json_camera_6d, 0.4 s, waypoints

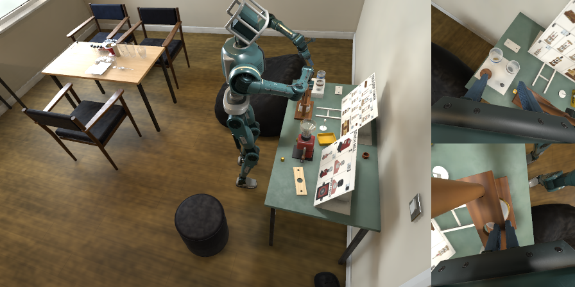R 623 -344 1933, 12 63 77, -94 -17 29, 11. L 683 -595 1959, 61 49 63, 6 76 -65, 64. Base. Camera 2224, -13 -64 -76
{"right": {"position": [0.623, -0.344, 1.933], "rotation": [-0.306, 0.759, -0.575, -0.944, -0.165, 0.285], "gripper": 0.011}, "left": {"position": [0.683, -0.595, 1.959], "rotation": [0.793, -0.429, -0.434, 0.057, 0.760, -0.647], "gripper": 0.064}, "base": [0.000, 0.000, 0.000]}

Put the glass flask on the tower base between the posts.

{"right": {"position": [0.624, -0.342, 1.934], "rotation": [-0.306, 0.759, -0.575, -0.944, -0.162, 0.288], "gripper": 0.025}, "left": {"position": [0.683, -0.595, 1.959], "rotation": [0.793, -0.429, -0.434, 0.057, 0.760, -0.647], "gripper": 0.064}, "base": [0.000, 0.000, 0.000]}
